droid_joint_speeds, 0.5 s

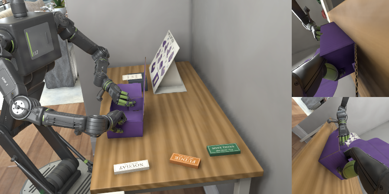R joints 44 22 -30 50 99 -82 -114, 551 -132 45, 24 46 -85, -32 87 38, 4, tips 13 37 123, 23 55 123, 6 57 125, -10 43 57, -22 42 51. L joints 29 36 -70 107 -29 -45 2, 512 90 53, 87 29 -39, -31 95 1, 0, tips 17 -37 124, 25 -49 125, 6 -48 126, -10 -43 56, -22 -42 51. Torso joints 459. Base. Camera 1048 -1016 701, -34 82 -45, 93 36 -6

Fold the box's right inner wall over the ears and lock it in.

[-0.01, -0.01, -0.03, 0.01, -0.05, 0.04, 0.00, 1.00, 0.000, 0.000, 0.000, 0.000, -0.003, -0.001, 0.000, -0.008, -0.007, 0.000, 0.000, 0.000, 0.000, 0.000, 0.000, 0.00, 0.00, 0.00, 0.00, 0.00, 0.00, 0.00, 1.00, 0.000, 0.000, 0.000, 0.000, 0.000, 0.000, 0.000, 0.000, 0.000, 0.000, 0.000, 0.000, 0.000, 0.000, 0.000, 0.000, 0.000, 0.000, 0.000]
